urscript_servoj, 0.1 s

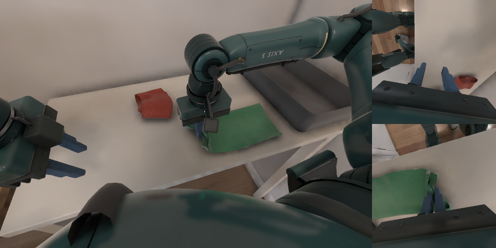R joints 100 50 -97 132 -86 90 87, 327 -173 831, 0 -6 -100, 10 99 -6, 6. L joints 136 45 -120 136 -68 57 -18, 314 102 900, 11 -26 -96, 98 -13 14, 40. Torso joints 246. Base. Head -23 49. Camera 101 -30 1171, 60 -25 -76, -39 -92 0
servoj([1.7401, 0.8733, -1.6845, 2.3062, -1.4930, 1.5689, 1.5264]) # right
rq_move(241) # right
servoj([2.3755, 0.7827, -2.0870, 2.3801, -1.1781, 0.9908, -0.3109]) # left
rq_move(163) # left
set_torso([0.246])
set_base([0.000, 0.000, 0.0000])
set_head([-0.3997, 0.8607])

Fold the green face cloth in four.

servoj([1.8104, 0.9956, -1.6151, 2.3165, -1.3771, 1.6380, 1.4180]) # right
rq_move(254) # right
servoj([2.3757, 0.7815, -2.0863, 2.3794, -1.1775, 0.9911, -0.3105]) # left
set_base([0.000, 0.000, -0.0002])
set_head([-0.3972, 0.8598])
